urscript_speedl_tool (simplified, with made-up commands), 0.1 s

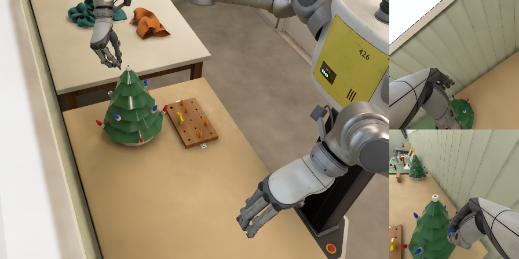R -222 797 1005, 37 92 -12, -42 5 -91, 5, tips 16 37 134, 26 58 136, 6 58 135, -11 46 61. L 183 617 350, 0 100 0, 91 0 41, 104, tips 9 10 133, 25 -112 135, 6 -113 135, -11 -113 131. Base. Camera 1059, 4 75 66, 100 -6 0

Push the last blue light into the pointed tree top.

right: speedl(in_tool([-0.122, 0.123, 0.105, -0.09, 0.18, 0.58]), a=5)
right: rq_move(255)
right: set_thumb([0.000, 0.000, 0.000])
right: set_index([0.000, 0.000, 0.000])
right: set_middle([0.000, 0.000, 0.000])
right: set_ring([0.000, 0.000, 0.000])
left: speedl(in_tool([0.000, 0.000, 0.000, 0.00, 0.00, 0.00]), a=5)
left: rq_move(0)
left: set_thumb([0.000, 0.000, 0.000])
left: set_index([0.000, 0.000, 0.000])
left: set_middle([0.000, 0.000, 0.000])
left: set_ring([0.000, 0.000, 0.000])
set_base([0.000, 0.000, 0.00])
